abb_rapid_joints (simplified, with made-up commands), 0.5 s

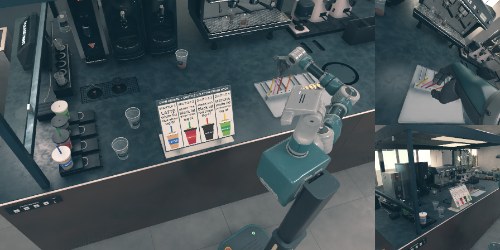R joints 72 72 -62 81 60 -70 40, 595 -510 280, 0 1 -100, 86 -51 0, 18, tips 15 30 124, 24 63 126, 6 63 125, -10 40 66, -21 39 59. Torso joints 853. Base. Camera -283 683 1438, 55 -34 -77, -53 -85 0
MoveAbsJ [72.3,72.0,-62.2,80.5,60.3,-70.2,39.5], v10, fine, tool0;
g_MoveTo 17.8;
Set_thumb [14.8,30.5,124.4];
Set_index [24.0,63.5,125.7];
Set_middle [6.5,63.1,125.0];
Set_ring [-9.6,40.2,65.6];
Set_little [-21.4,39.0,59.2];
Set_torso [853.4];
Set_base [0.0,0.0,0.0];

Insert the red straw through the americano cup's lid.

MoveAbsJ [68.9,67.5,-61.7,62.3,62.3,-60.0,28.4], v200, fine, tool0;
g_MoveTo 18.4;
Set_thumb [14.7,30.3,124.4];
Set_middle [6.5,63.5,125.1];
Set_ring [-9.7,40.2,65.7];
Set_little [-21.2,39.1,58.8];
Set_base [0.1,0.1,0.0];
